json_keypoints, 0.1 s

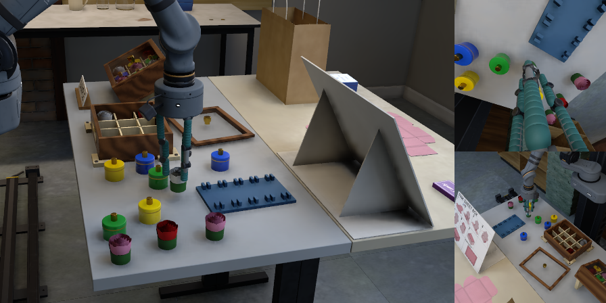R 476 -123 873, 1 0 -100, 97 -25 1, 38. Base. Camera 231 -1197 1435, 28 86 -42, 96 -29 5
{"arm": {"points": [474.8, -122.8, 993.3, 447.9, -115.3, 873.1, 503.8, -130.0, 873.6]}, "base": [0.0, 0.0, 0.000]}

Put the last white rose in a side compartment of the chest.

{"arm": {"points": [475.4, -117.2, 1030.1, 448.8, -110.1, 910.0, 502.9, -124.1, 910.2]}}
